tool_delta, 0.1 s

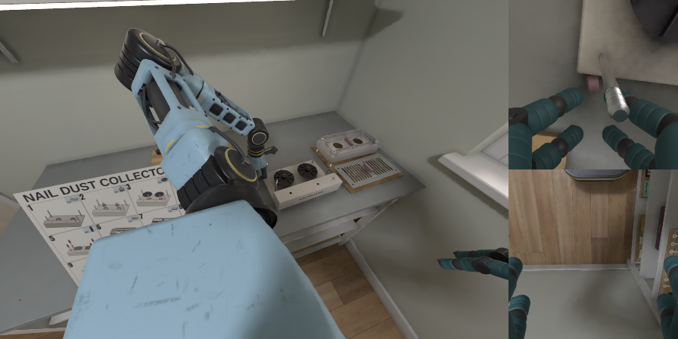R 349 303 9, 0 100 0, -30 0 95, 112, tips 19 -66 131, 19 66 131, -19 66 131, -19 -66 131. L 3 546 439, -2 100 -1, 46 0 -89, 16, tips 19 16 130, 19 -16 130, -19 -16 130, -19 16 130. Base. Head 72 49. Camera 578, 0 75 66, 100 0 0

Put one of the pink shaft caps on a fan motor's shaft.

R500500500 L500500514500500502505t500503501i500497501m500497501r500503501 B500500500
